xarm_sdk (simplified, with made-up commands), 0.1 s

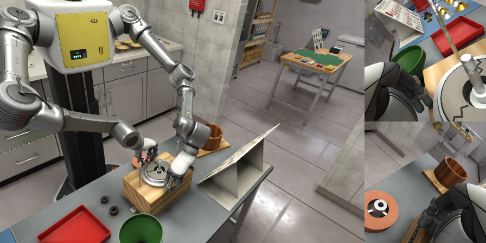R 511 18 137, 3 1 -100, -11 99 1, 35, tips 14 25 134, 26 76 135, 6 76 135, -11 43 71. L 686 19 136, -4 -2 -100, -19 98 -1, 35, tips 14 -25 134, 25 -76 135, 7 -76 135, -11 -43 71. Base. Camera 1099 -468 865, -53 64 -56, 72 69 10
right.set_servo_cartesian([511.2, 17.5, 136.7, 179.6, 2.0, -173.7])
right.set_gripper_position(286)
right.move_thumb(14.4, 25.2, 134.1)
right.move_index(25.7, 76.3, 135.2)
right.move_middle(6.5, 76.4, 135.1)
right.move_ring(-10.6, 43.5, 71.4)
left.set_servo_cartesian([686.1, 18.6, 136.1, -179.5, -2.4, -169.0])
left.set_gripper_position(285)
left.move_thumb(14.4, -25.3, 134.1)
left.move_index(25.3, -76.1, 135.1)
left.move_middle(6.6, -76.3, 135.2)
left.move_ring(-10.8, -43.3, 71.4)
base.move(0.0, 0.0, 0.0)

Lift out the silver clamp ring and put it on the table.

right.set_servo_cartesian([512.5, 18.0, 136.9, 179.6, 2.0, -173.7])
right.set_gripper_position(288)
right.move_thumb(14.8, 24.8, 133.8)
right.move_index(25.7, 76.5, 135.2)
right.move_ring(-10.6, 43.4, 71.9)
left.set_servo_cartesian([685.3, 18.6, 136.0, -179.5, -2.4, -169.0])
left.set_gripper_position(286)
left.move_thumb(14.6, -24.8, 133.5)
left.move_index(25.3, -76.3, 135.1)
left.move_middle(6.9, -75.8, 134.8)
left.move_ring(-10.8, -43.0, 71.4)
